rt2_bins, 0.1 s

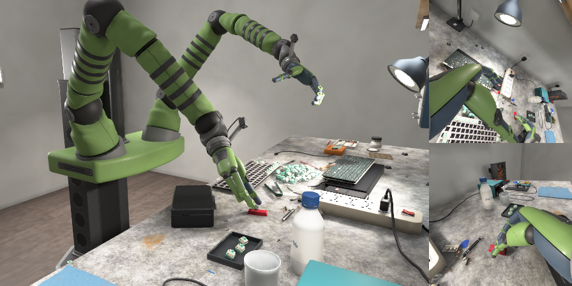R 723 -292 30, 58 14 -80, 27 -96 3, 9, tips 16 23 147, 15 63 144, 6 32 82. L 710 33 280, 3 -91 -42, -87 -23 43, 118, tips 15 27 141, 23 -110 144, 6 -110 144. Camera 1005 -985 345, -48 85 -22, 87 50 1

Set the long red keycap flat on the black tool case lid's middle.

0 128 128 127 128 128 128 239 128 128 128 128 128 128 128 128 128 128 128 128 128 128 128 0 128 128 128 128 128 128 128 128 128
